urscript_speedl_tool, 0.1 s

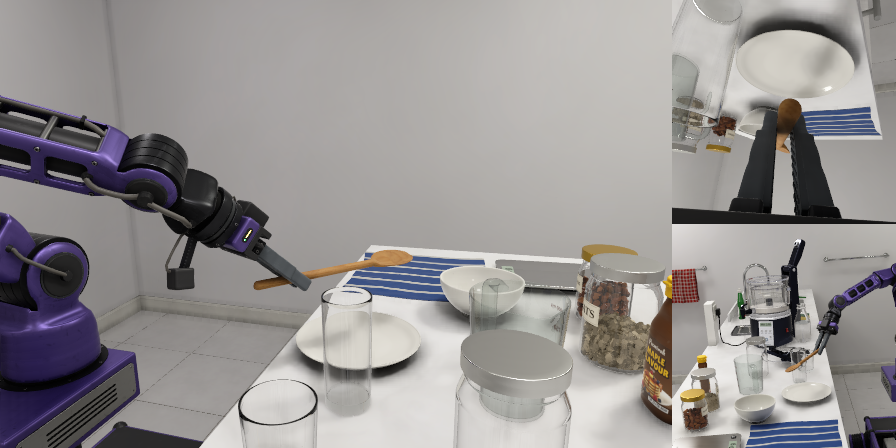R -57 229 639, 58 67 46, -65 4 76, 11. Camera 378, 0 23 97, 100 2 0

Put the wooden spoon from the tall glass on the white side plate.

speedl(in_tool([0.178, 0.023, 0.137, 0.01, 0.01, 0.24]), a=5)
rq_move(255)
